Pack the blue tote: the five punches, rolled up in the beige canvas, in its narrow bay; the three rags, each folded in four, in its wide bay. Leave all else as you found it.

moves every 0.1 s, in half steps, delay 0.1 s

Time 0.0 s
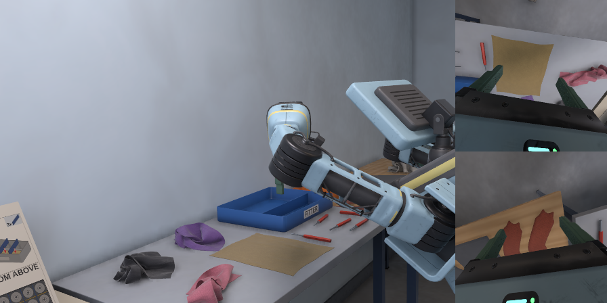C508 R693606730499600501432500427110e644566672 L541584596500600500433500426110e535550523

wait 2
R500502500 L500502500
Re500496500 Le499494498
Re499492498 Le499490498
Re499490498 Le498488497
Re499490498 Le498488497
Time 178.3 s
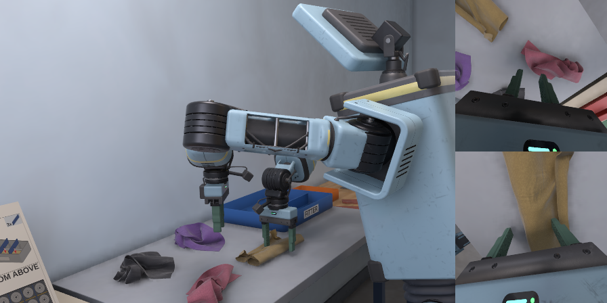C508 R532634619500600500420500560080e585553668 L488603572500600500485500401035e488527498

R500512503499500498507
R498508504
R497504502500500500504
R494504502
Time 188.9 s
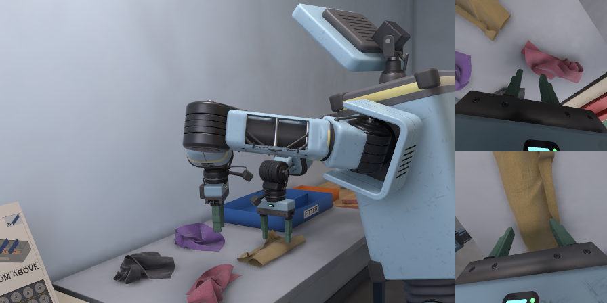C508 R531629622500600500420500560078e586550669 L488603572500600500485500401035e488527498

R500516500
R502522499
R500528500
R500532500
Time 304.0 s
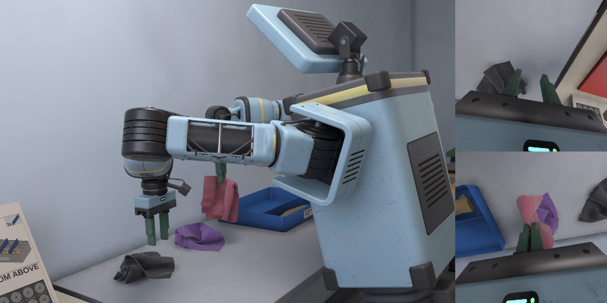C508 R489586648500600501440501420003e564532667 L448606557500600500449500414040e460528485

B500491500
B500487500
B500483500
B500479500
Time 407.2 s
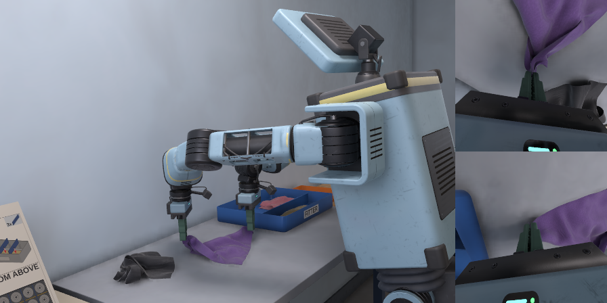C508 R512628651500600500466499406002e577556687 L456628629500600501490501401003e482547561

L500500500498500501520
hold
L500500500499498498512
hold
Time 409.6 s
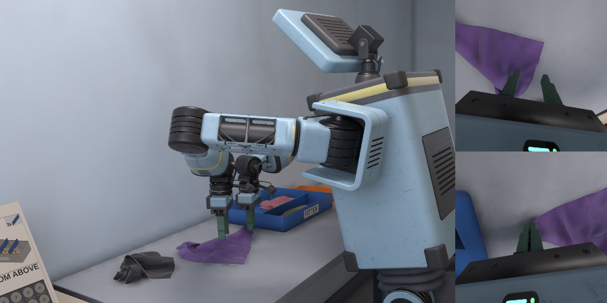C508 R512628651500600500466499406002e577556688 L491620603500600499483499402043e476532536

L544526491500506500500
L540530496500506500500
L536530500500504500500
L523518500
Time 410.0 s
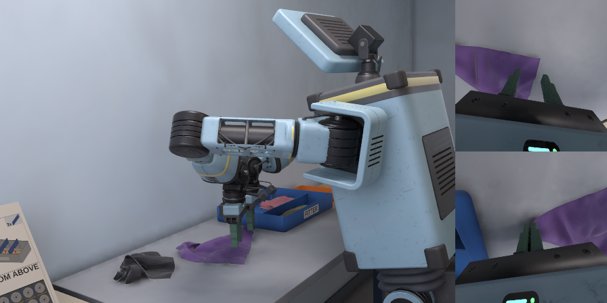C508 R512628651500600500466500406002e577556688 L500626602499600499479499402043e476535538

hold
hold
hold
L502514503e501504507
L505528506500498497500e501512514
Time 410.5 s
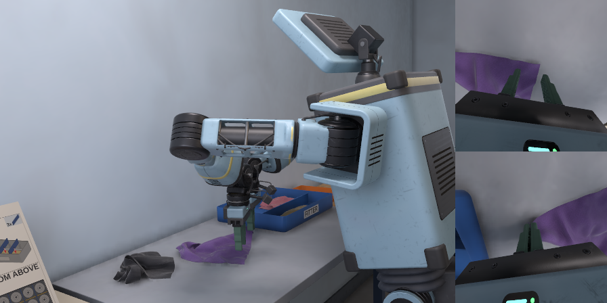C508 R512628651500600500466500406002e577556688 L502627602499600499479499402043e476536540

L508534507500496497500
L507534505
L507532505500496500500
L507530505
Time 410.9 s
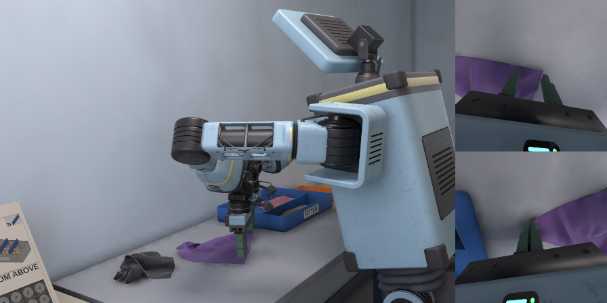C508 R512628651500600500466499406002e577556688 L503634603501600500481500402043e476539543

L504518505503498500500
hold
L500500500500500500500
hold
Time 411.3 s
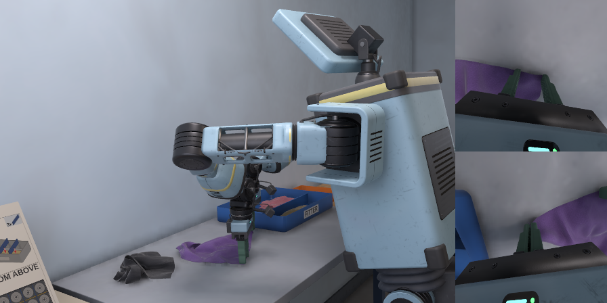C508 R512628651500600500466499406002e577556688 L504638604501600501482501402043e476543544

hold
hold
L500502500
L500504500
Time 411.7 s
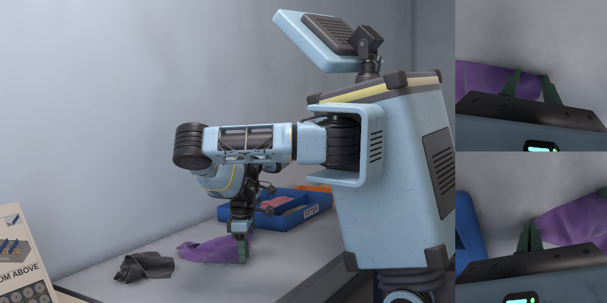C508 R512628651500600500466499406002e577556688 L504638604501600500482500402043e476542545

L500506500
L500508500
hold
hold
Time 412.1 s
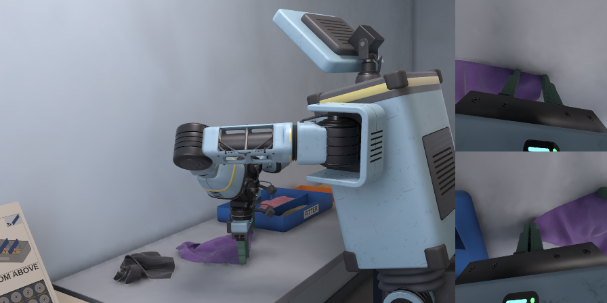C508 R512628651500600500466499406002e577556688 L504638604500600500482500402043e477543545

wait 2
L501506502502500499490
L501506507
L502506509500500500490
L502504509500500500490
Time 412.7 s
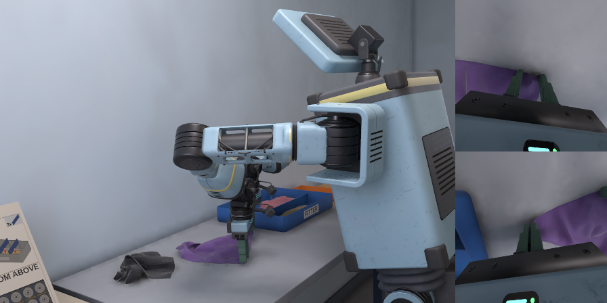C508 R512628651500600500466499406002e577556688 L504638605500600500482500402034e477543546

L502504509502500499490
L502506509502500499490
L502506506500500500491
L502506503500500500493
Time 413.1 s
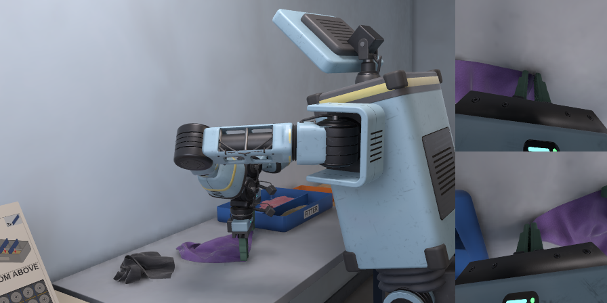C508 R512628651500600500466499406002e577556688 L504638606500600500482500402014e477543547

L501506502500500500495
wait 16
L500508500
hold
L500506500
hold
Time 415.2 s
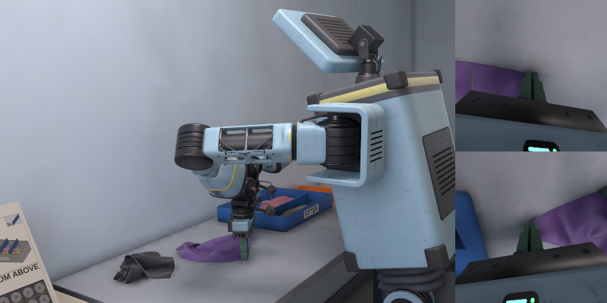C508 R512628651500600500466499406002e577556688 L504638607500600500482500402003e477543548

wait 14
L500508500
hold
hold
L499506498
hold
hold
hold
hold
hold
hold
hold
L500508500
hold
hold
L499506498
hold
hold
hold
hold
R500488500 L499486498499502498500
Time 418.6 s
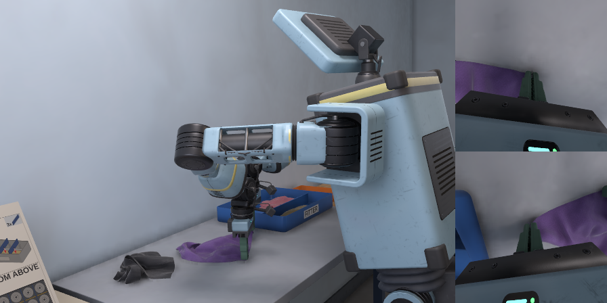C508 R512628651500600500466499406002e577556688 L504638607500600500482500402003e477543548

R502476499500502500500 L498466497
R503466498 L498450497500504500500
R505464496502504499500 L500448497500504500500
R508460497e501470504 L499444498500504500500
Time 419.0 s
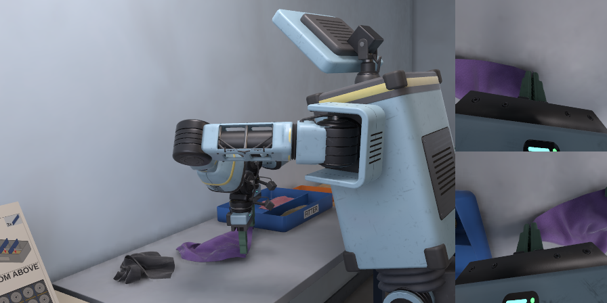C508 R512624651500600500465499406002e578553688 L504632607501600500481500402003e477540546

R509456495499504498500 L498440497500504500500
R511452494499506498500 L498434497500508500500
R514446492500508500500 L499430496500512500500
R518436491500508500500 L501422494500514500500e505450481
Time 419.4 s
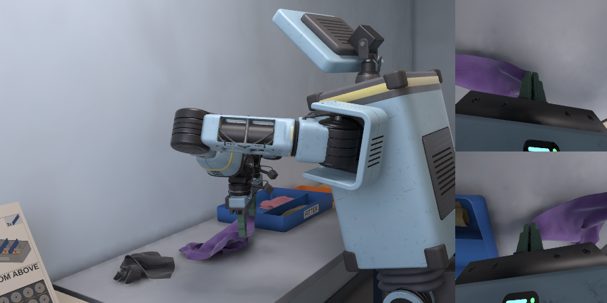C508 R514614649500600500462500407002e578547690 L503618606501600500477500403003e476532541

R521428488500508500500 L501418494498514501500
R526424487502510499500 L502416493498514501500
R530426486500510497500 L503418490499514498500
R530430484499508498500 L504422492499514498500
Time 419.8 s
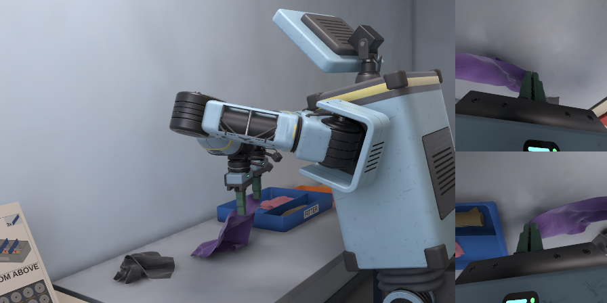C508 R519599647500600500456500410002e581539692 L504601605500600500466500406003e478522537

R531434481500508500500 L505428491500514500500
R532436480500510500500 L510432490500514500500e512464486
R534436478500510500500 L511434489498514501500
R536436474499510498500e512454499 L517434486498514501500
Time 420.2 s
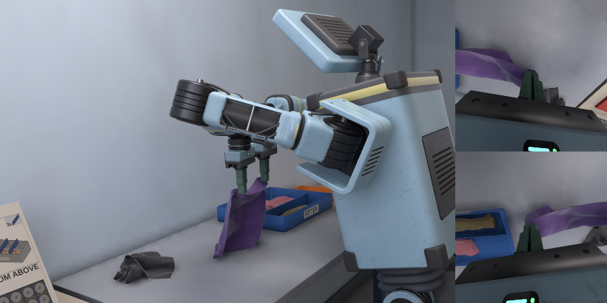C508 R526584643500600500450500413002e583531694 L505584603501600500457500410003e479514532

R539436472499508498500e510454497 L522436483500514500500
R542440469500508500500 L525442480500514500500
R544450468502510499500 L525452477499514498500
R542458469502510499500 L528460478500514500500
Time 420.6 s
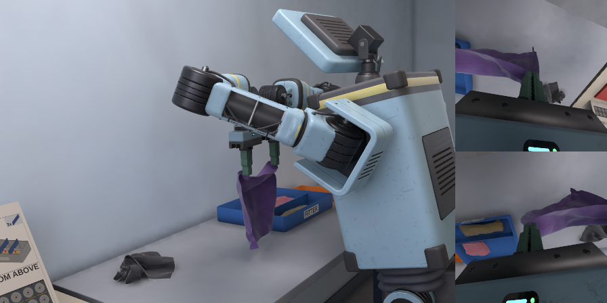C508 R534570637500600500445500417002e586522693 L510571599500600500447500415003e482508528

R539472469499508498500 L530474476500512500500
R540484471 L531484475499508498500
R540490471 L531490475e509484488
R540496471 L536494472
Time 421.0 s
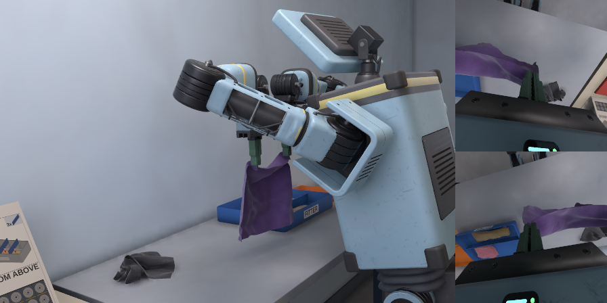C508 R543563630500600500440500420002e587517692 L516564594501600500440500420003e483506525

R540496471 L539496469
R539498469 L542498469500500500500
R535498473 L540500471
R523500484 L525500480
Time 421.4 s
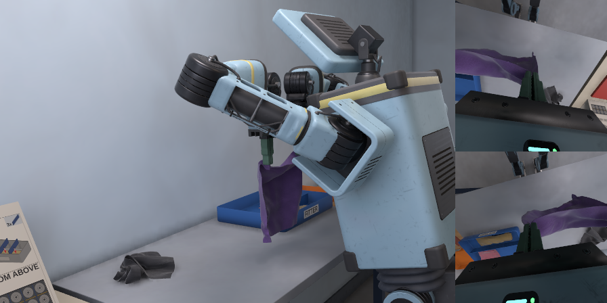C508 R552562623500600500440500420002e587515691 L525563588500600500440500420003e485503522

hold
R500500500
hold
hold
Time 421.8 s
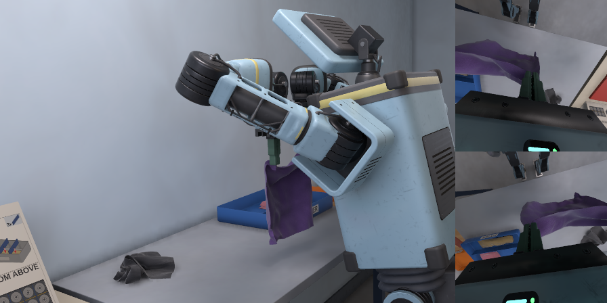C508 R555562621501600500440500420002e587514691 L528563585500600500440500420003e485502522

hold
hold
hold
hold
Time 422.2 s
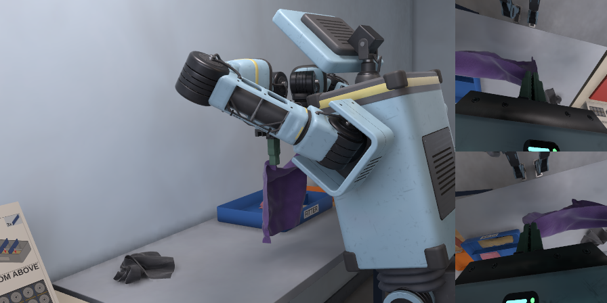C508 R555562621501600500440500420002e587514691 L528563585500600500440500420003e485502522

hold
hold
hold
hold
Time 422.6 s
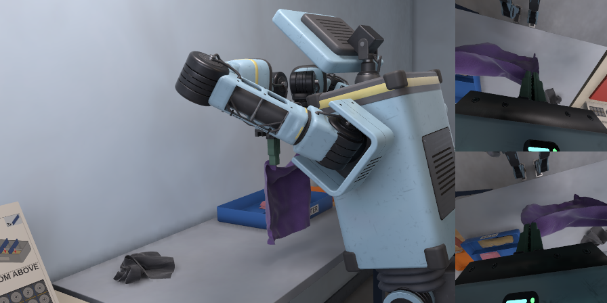C508 R555562621501600500440500420002e587514691 L528563585500600500440500420003e485502522

hold
hold
hold
hold
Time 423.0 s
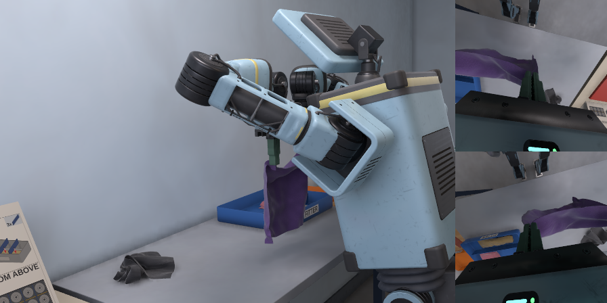C508 R555562621501600500440500420002e587514691 L528563585500600500440500420003e485502522

hold
hold
hold
hold
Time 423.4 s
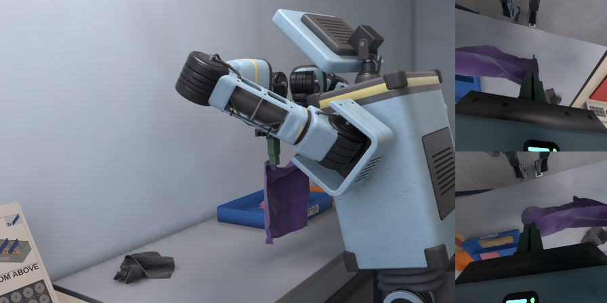C508 R555562621501600500440500420002e587514691 L528563585500600500440500420003e485502522

hold
hold
hold
hold
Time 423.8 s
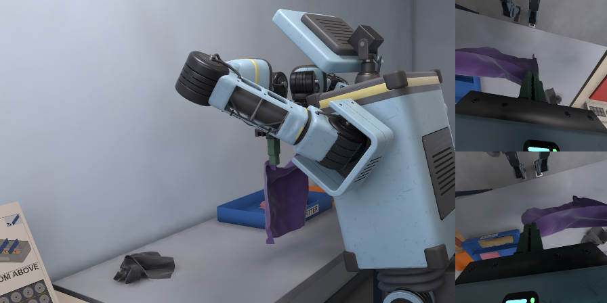C508 R555562621501600500440500420002e587514691 L528563585500600500440500420003e485502522

hold
hold
hold
hold
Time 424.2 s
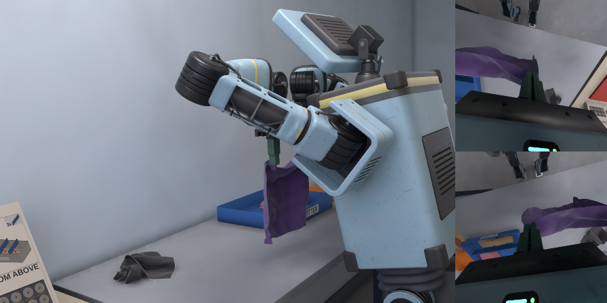C508 R555562621501600500440500420002e587514691 L528563585500600500440500420003e485502522

hold
hold
hold
hold
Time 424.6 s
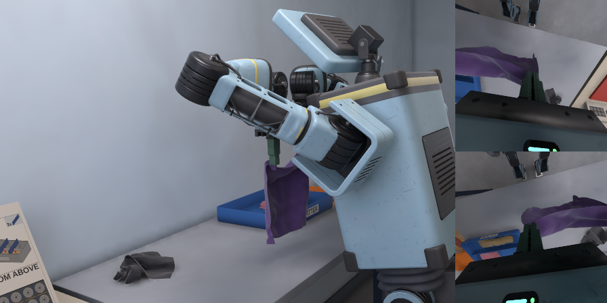C508 R555562621501600500440500420002e587514691 L528563585500600500440500420003e485502522

hold
hold
hold
hold
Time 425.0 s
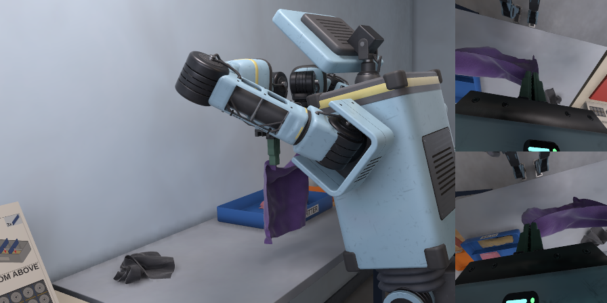C508 R555562621501600500440500420002e587514691 L528563585500600500440500420003e485502522

hold
hold
hold
hold
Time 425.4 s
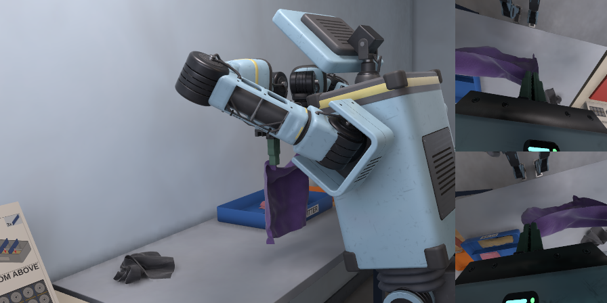C508 R555562621501600500440500420002e587514691 L528563585500600500440500420003e485502522

hold
hold
hold
R498506501 L500506500
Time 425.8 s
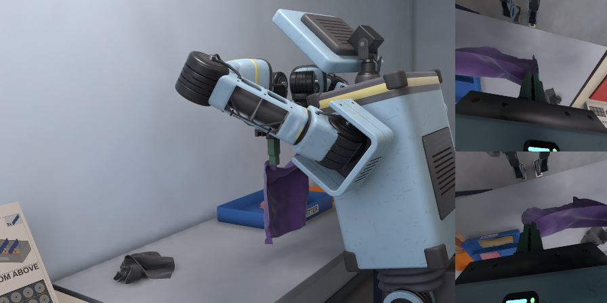C508 R555562621501600500440500420002e587514691 L528563585500600500440500420003e485502522

R497514502501502502500 L498514501
R495522504e501506504 L495520504
R497524505e502508506 L494522505
R493528508e501514507 L492526506
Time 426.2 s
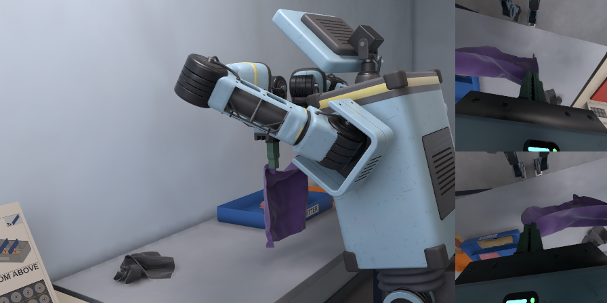C508 R554566622500600500440500420002e586515691 L527566586501600500440500420003e484503522

R489532509498500501500 L489530506
R484536512 L483534511e495510507
R478540517 L475538517e493516511
R470544524 L470542524e488524514
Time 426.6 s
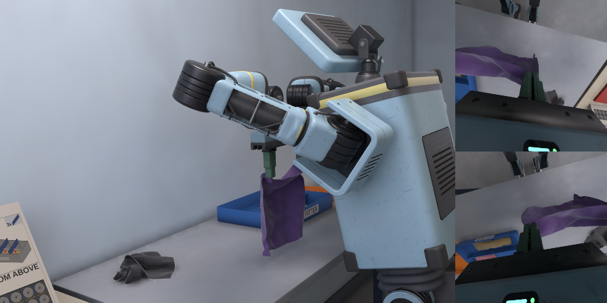C508 R552573624500600500440499420002e586519693 L524573588500600500440500420003e483506524

R463548527 L464550528e486530518
R458550531 L461552531
R456550532 L458550533
R455552533 L455550533
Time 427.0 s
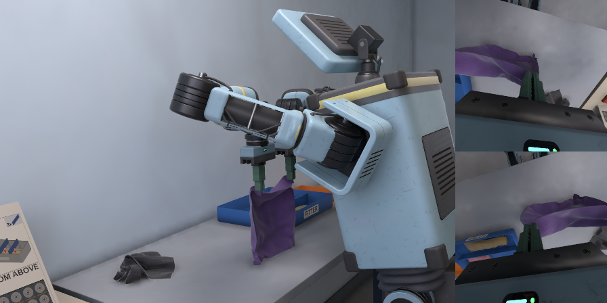C508 R543584630500600500440500420002e586527695 L516584594501600499440500420003e480512528

R453552534 L452552536501500502500
R453550534 L453550537
R453548534 L454548536e495524527
R456546535 L456546535e496522524
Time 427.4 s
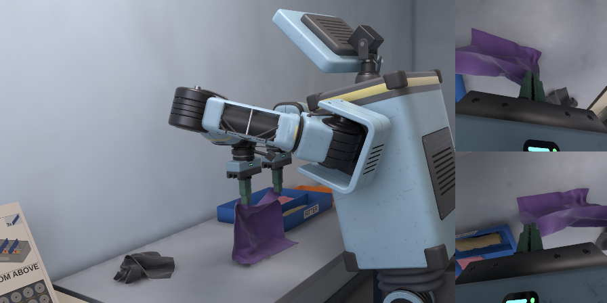C508 R533595638500600500440500420002e585534695 L506595602500600499440500420003e478520533

R456544532 L455544533e496526521
R453544534 L453544534e496528524
R452542536 L452542536e498526527
R455544533 L456544535
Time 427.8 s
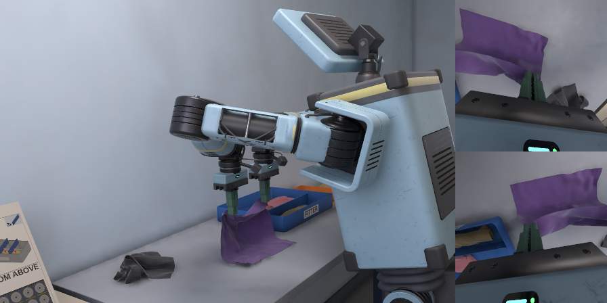C508 R523605646500600500440500420002e583540694 L496605609500600499440500420003e477525538

R456538532 L456536535
R462536530 L462534530
R466528524 L469528525
R475520517 L476520519
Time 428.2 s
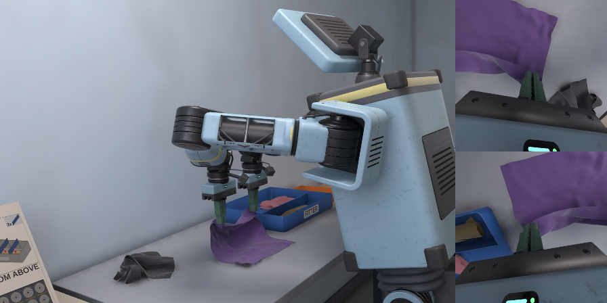C508 R514613653500600500440500420002e580545691 L487613616500600499440500420003e477531544

R487512510 L486512511
R498504501 L498504501
R511498491 L511498491
R522494483 L522496483
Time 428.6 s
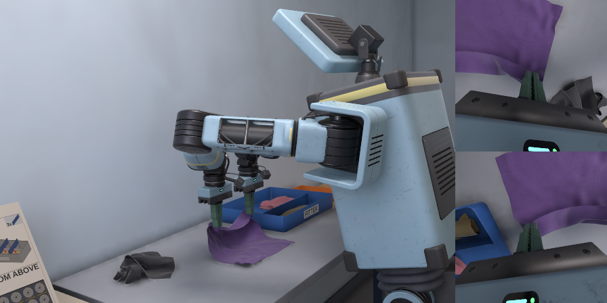C508 R512615654499600500440499420002e579547690 L485615617500600499440500420003e477534547

R531492478 L530494476
R534494476 L533494474
R534496476 L536496474e498486484
R533502474e507492505 L534502476
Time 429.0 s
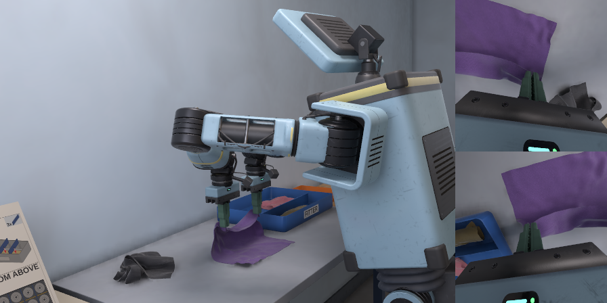C508 R519614649499600500440499420002e581546692 L491614613500600500440500420003e477532543

R531508475 L531508475
R531512475 L531512475
R533520477 L531520475
R520512487 L517512486
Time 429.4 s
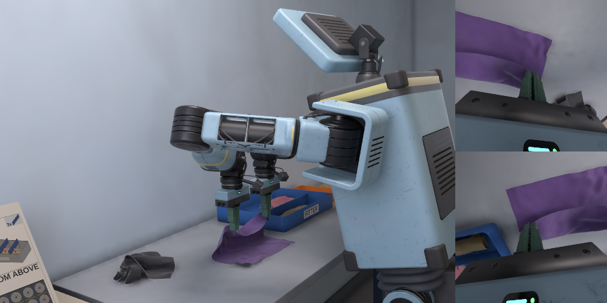C508 R526616644499600500440500420002e582546693 L498616607500600500440500420003e477531541

L506504495
hold
hold
hold
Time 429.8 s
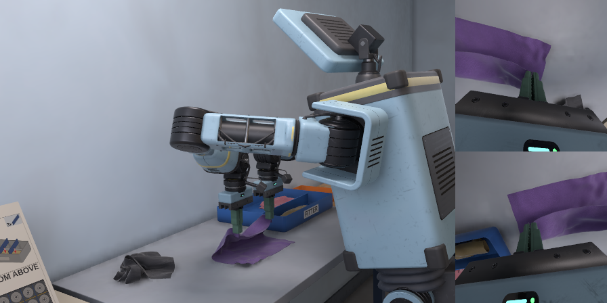C508 R527617643499600500440500420002e583547694 L500617606500600500440500420003e476532540

hold
R515512490 L513512490500502500500
R529524482500502500500 L525524480
R534530478 L530528476502502499500
R531528481 L530526479
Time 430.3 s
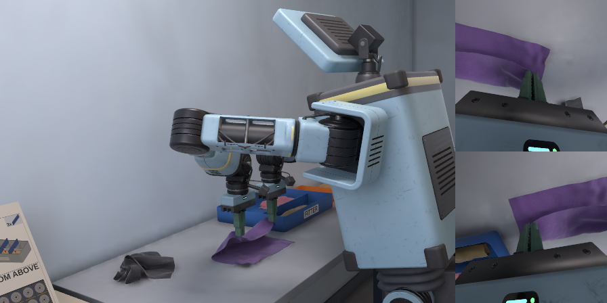C508 R530620641500600500439500421002e583548694 L502620604500600499439500421003e476533540

R526528485500502497500 L524528481
R521528488 L517528486
R515528490 L513526490
R514528492 L512526493500502500500
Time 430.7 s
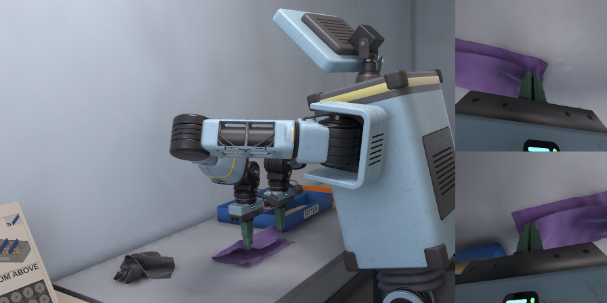C508 R536626637501600500438500421002e584552694 L507626600500600500439500421003e476537539

R511524494 L511526494
R511524494 L509526493
R508524497 L506524495e501510507
R508524497 L506524495e501510507
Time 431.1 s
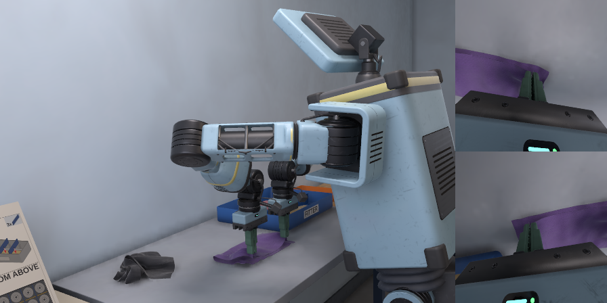C508 R539631636501600500438500421002e584555693 L510631598500600500438500421003e476540540

R505524496 L503524498e499512506
R502522499 L503522498
R500514500 L502514499
hold
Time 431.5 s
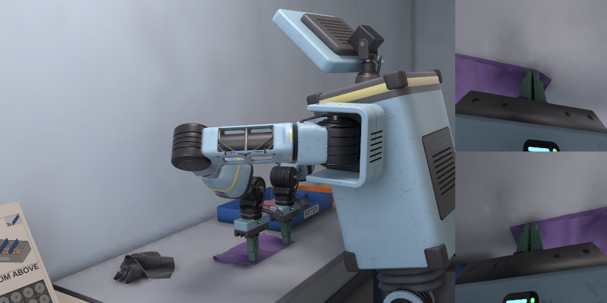C508 R540637635501600500438501421002e584559693 L511636598500600500438500421003e476543541

hold
hold
hold
R504502505501500502510 L495502497500500500507
R507502509501500502518 L491502492500500500517
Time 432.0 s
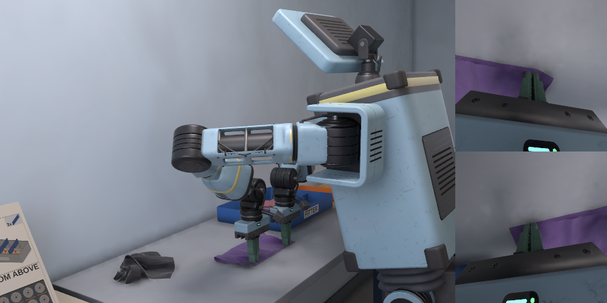C508 R540637635500600500438500421004e584559693 L511637598500600500438500421003e476543541

R510500513 L491502489
R510500510498500501510 L491500489500500500511
R509500508 L493500491
R506500508500500500510 L494500492500498500510
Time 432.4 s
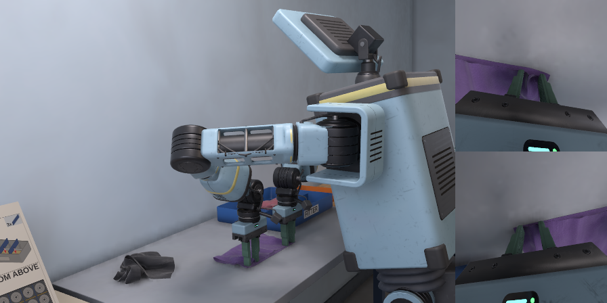C508 R542637637499600500438500421030e587559695 L509637595500600500438500421030e475543539

R502500506 L495500494
R502500503 L496500495
R502498503 L498498497
R502494503500500500504 L499494498500500500504
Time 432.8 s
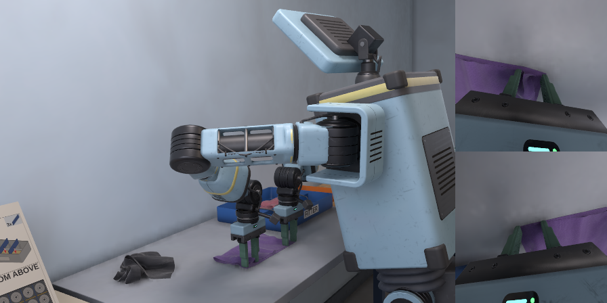C508 R543637638499600500438500421040e588559696 L508637594500600500439500421041e475543537

R501486502 L499488498
R501480502 L500480500
R500472500 L500472500
R500466500500500500504 L499466498498500501504
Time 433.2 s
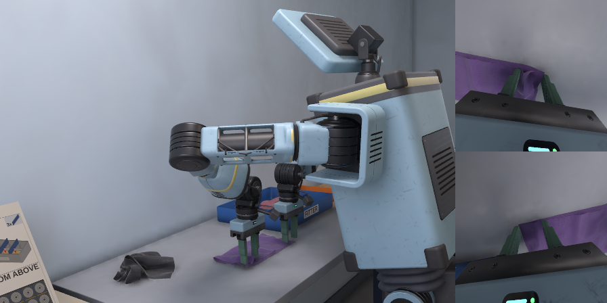C508 R543634639499600500438500421044e588557696 L508634594500600500439501421045e475542536

R500456500 L497456500
R501450502e501464504 L500448500
R501442502 L500440500
R500440500 L500440500
